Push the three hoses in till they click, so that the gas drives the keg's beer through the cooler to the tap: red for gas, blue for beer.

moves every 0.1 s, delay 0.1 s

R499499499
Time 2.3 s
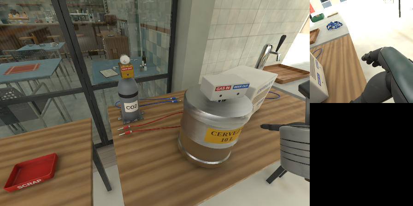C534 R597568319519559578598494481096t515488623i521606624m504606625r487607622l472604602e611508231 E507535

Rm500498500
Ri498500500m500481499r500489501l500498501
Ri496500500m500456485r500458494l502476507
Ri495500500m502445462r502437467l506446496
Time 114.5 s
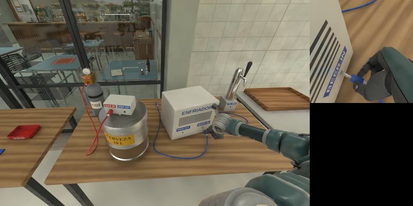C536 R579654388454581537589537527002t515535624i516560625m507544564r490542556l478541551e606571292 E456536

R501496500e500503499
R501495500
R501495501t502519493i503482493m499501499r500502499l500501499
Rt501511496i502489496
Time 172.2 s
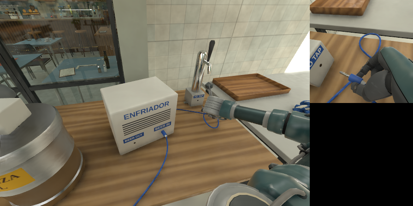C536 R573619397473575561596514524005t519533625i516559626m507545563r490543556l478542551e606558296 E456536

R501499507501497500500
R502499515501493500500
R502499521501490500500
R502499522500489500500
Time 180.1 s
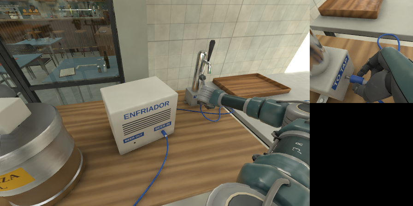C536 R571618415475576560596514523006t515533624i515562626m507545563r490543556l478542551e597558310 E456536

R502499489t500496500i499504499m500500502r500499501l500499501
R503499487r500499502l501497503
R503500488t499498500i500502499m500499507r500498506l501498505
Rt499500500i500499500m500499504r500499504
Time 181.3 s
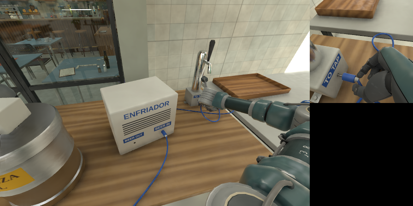C536 R572618411474576560596514523005t515532624i516559626m507543574r490540566l478539559e600558307 E456536

Rt500505500i500499499
Rt500506500
Rt500507499
Rt500507499
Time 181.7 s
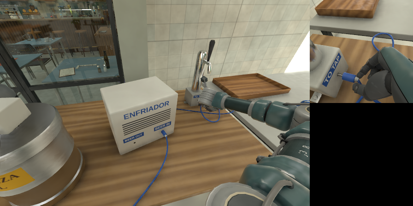C536 R572618411474576560596514523002t515534625i516560626m507543574r490540566l478539559e600558307 E456536

Rt500507499
Rt500503499
R498499503t501515495i502485495m500500499r500500498l500500499
R496498507t503527488i505472488m500500497r500500497l501500497
R493498509t505535482i507465482
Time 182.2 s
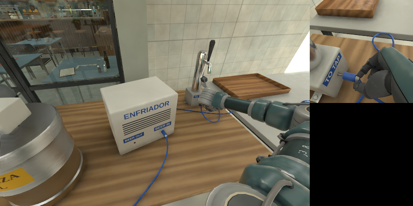C536 R571618412475576560596514523000t514538624i516560626m507544573r490540565l478539559e599558308 E456536

R492498511m500500497r500500497l501501497
R490498513m500500497r500500497
R489497514m500500497r500500497l500500498
R490498513m500500497r500500497l500500498
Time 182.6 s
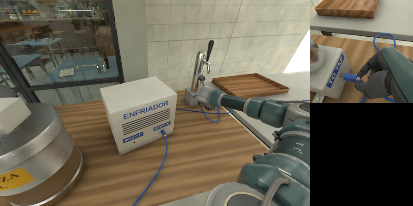C535 R570618415476576560597514522000t514540624i516560626m507544570r490540561l479540555e596558312 E456536

Rm500500497l500500498
Rm500500497r500501497l500501498
Rm500500497l500501498
Rm500500497
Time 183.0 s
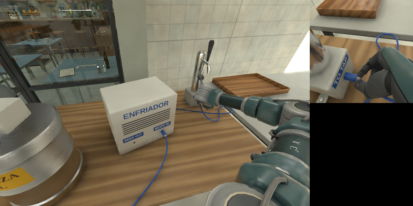C536 R569618416476576560597514522000t514540624i515560626m507544566r490540559l479540553e596558312 E456536

R492499507r499501499l500501499
R493499509m500501498
Rr500501499
R492499509r500501499
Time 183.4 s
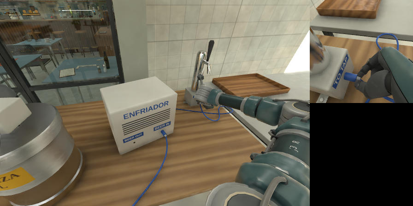C535 R569618416476577560597513521000t514540624i515560626m507544563r490542557l478542551e596558313 E456536

hold
Rr500501499
R493499508
R494499506
R497499502
R498500500
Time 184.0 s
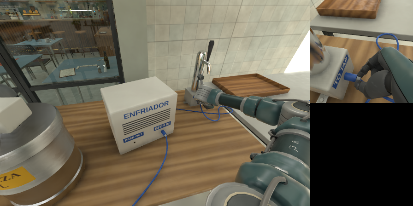C535 R570618416476577560597514521000t514540624i515560626m507545563r490543556l478542551e596558313 E456536

R499500498
R499499498
hold
hold
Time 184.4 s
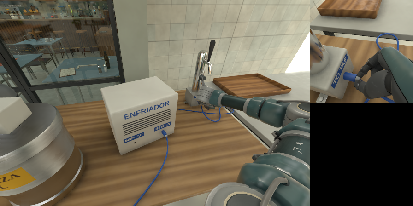C536 R571618414475576560596514523000t514540624i516560626m507545563r490543556l478542551e597558310 E456536

R498500500t504529485i506468484m500500501r500500501
R498500500t503513494i503483493m500500502r500499504l501498502
Rt501494500i500500499m499499506r500498508l500499504
R499498500t500488501i499507500m499499510r500499506l500498505
R500490498t500488501i499508500r500499503e504503497
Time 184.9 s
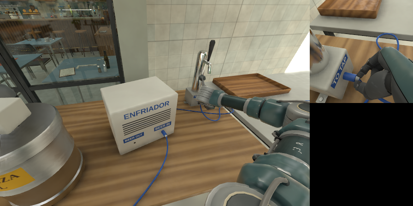C536 R570618415475576560596514523000t515537624i516560625m507545565r490541560l479540553e597558310 E456536

R503481494t499491500i499508500m500500505r500500502l500500502e506503492
R506476488t500497500i500502500m500500502r500500502l501500502e509501486
R508474484e511499484
R507479484t500501500r500500502l500500502e510500484
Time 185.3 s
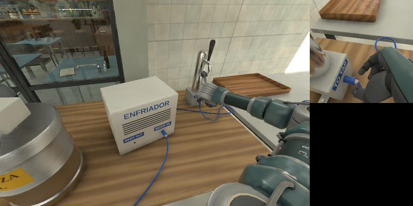C536 R571611413474576560596514523015t515526624i515568625m506544574r490541564l478540557e600558306 E456536

R505484487i500499500r500499501l500500502
R502492492
hold
hold
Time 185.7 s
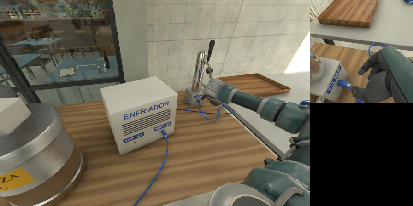C536 R574605408474576560596514523014t515527624i515567626m506544574r490540566l479539560e603559301 E456536

hold
R490495494502498501500
R480492489505494501500
R470496484507491501500
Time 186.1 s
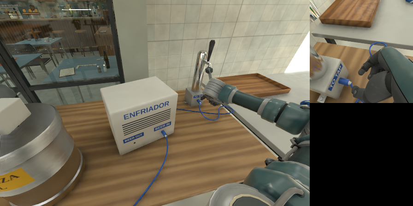C536 R570603406471573562595514527014t515527624i515567626m506544574r490540566l479539560e604558299 E456536

R464503482508489501500
R467507484507490502500
R475506488505493502500e503503496
R487504493503496501500
